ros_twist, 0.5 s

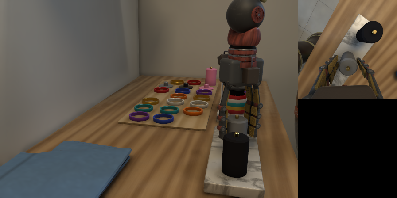R 421 285 86, 0 0 -100, 86 51 0, 66. Base. Camera 505 1030 372, 17 -95 -27, -98 -18 -1

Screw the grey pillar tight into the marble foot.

twist: {linear: {x: 0.000, y: -0.001, z: 0.001}, angular: {x: -0.02, y: -0.01, z: 1.88}}
gripper: {position: 0.066}
cmd_vel: {linear: {x: 0.000, y: 0.000}, angular: {z: 0.000}}
